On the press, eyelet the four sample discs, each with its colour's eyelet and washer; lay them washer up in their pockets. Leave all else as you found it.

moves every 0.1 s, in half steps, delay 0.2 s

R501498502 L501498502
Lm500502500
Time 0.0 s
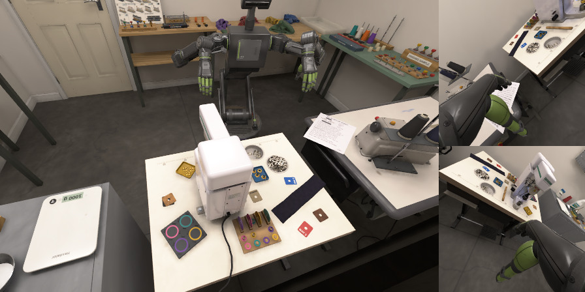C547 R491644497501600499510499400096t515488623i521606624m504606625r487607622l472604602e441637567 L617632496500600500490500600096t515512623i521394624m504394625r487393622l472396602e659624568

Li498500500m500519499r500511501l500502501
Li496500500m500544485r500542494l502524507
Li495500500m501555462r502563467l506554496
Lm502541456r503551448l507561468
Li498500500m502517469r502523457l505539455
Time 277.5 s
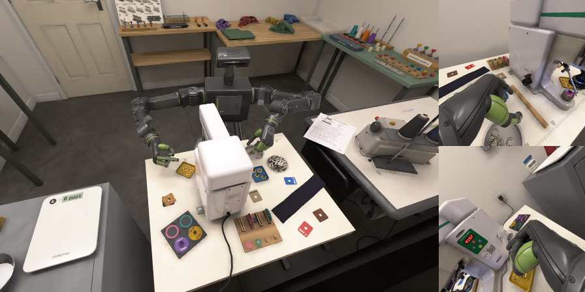C547 R461661381595517475474500403000t521544580i517548625m506544574r490540566l478539560e393672485 L545663402442581490495509599027t515482624i515424626m506457574r490460566l478461559e630647477

L595488483496522474500t500491500i500507500e511502514
L598486484496522474500t500499500i500505499e507502507
L595488483497522473500t500497499i501507498m500500497r500499498l501500498e501500502
L595488483497522473500t500499499i500503499m500499500r499500500l501500500e497496499
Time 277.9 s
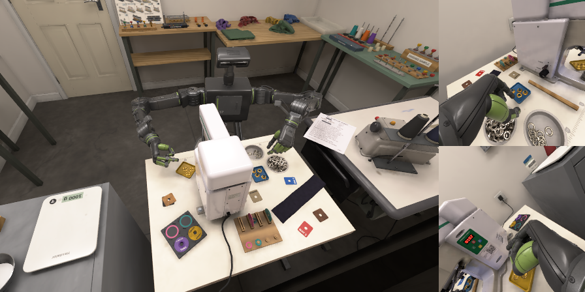C547 R461661381595517475474500403000t521544580i517548625m506544574r490540566l478539560e393673485 L567661399456590497512510599011t515472625i515436626m506457574r490460566l478461559e634649481

L594486484497522476500t500495499i500504499m500500499r500500499l501500499
L594486484497522476500i500502500m500500498r500500498l500500498
L595488483497522473500t500498500m500500497r500500497
L594488484497522473500t500500501i500496501m500500502r500500502l500500502
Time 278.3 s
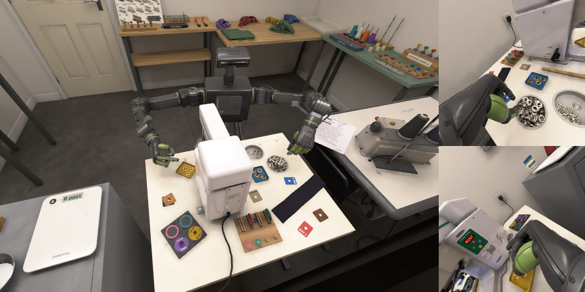C547 R461661381595517475474500403000t521544580i517548625m506544574r490540566l478539560e393672485 L588659396473596501530507595005t515469624i516441624m506456573r490460565l479461558e633649481

L589488484497522476500i499496501m500500502r500500502l500500502
L580488488498518478500m500500502r500500502
L560490491498514482500m500500501r500500501l500500501
L539494495498508489500
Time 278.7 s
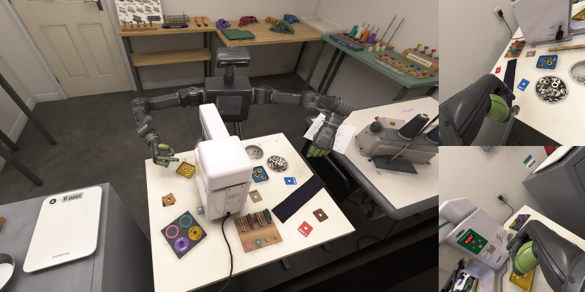C547 R461661381595518475474500403000t521544580i517548625m506544574r490540566l478539560e393672485 L609658392491600503546501589006t515468624i516439625m506456573r490460565l479461559e629647477

L521496499499504494500
hold
hold
hold
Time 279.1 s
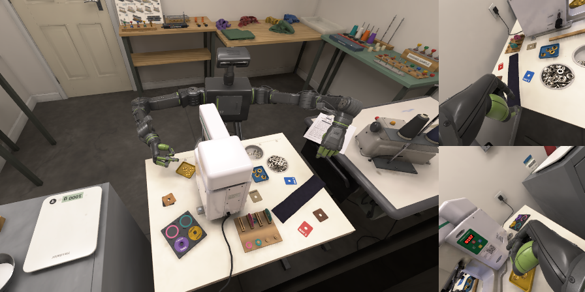C547 R461661381595518475474500403000t521544580i517548625m506544574r490540566l478539560e393672485 L616657391498600503550498586006t515468625i515438625m507456574r490460566l479461560e625644474

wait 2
R501492502e498490501 L501494502e501490502
R501480502e498478501 L501480502e499476503
R499462503e500466500 L499462503e498464501
R499452503e500460500 L499452503e496458498
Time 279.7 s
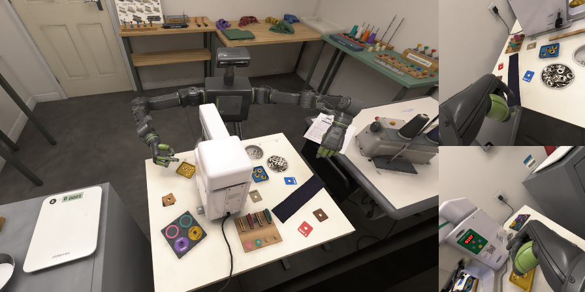C547 R462661381595518475474500403000t521544580i517548625m506544574r490540566l478539560e393672485 L616657391499600503550498586006t515468625i515438625m507456574r490460566l479461560e625643474

R501452502e500458500 L501452502e495456496
R501458502e500460500 L500458500e499458498
R501472502e498466501 L501472502e507468503
Le508486505
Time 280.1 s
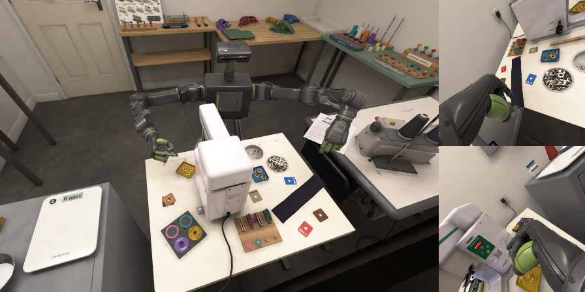C547 R461652381595517475474500403000t521544580i517548625m506544574r490540566l478539560e393664485 L616647391499600503550498586006t515468625i515438625m507456574r490460566l479461560e624635474

hold
hold
hold
hold
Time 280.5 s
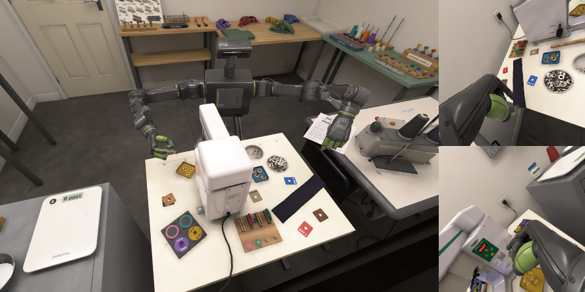C547 R462649381595518475474500403000t521544580i517548625m506544574r490540566l478539560e393659485 L616644391499600503550498586006t515468625i515438625m507456574r490460566l479461560e625631474

B501500498
B505502489
L500498500 B511505476
B517509461
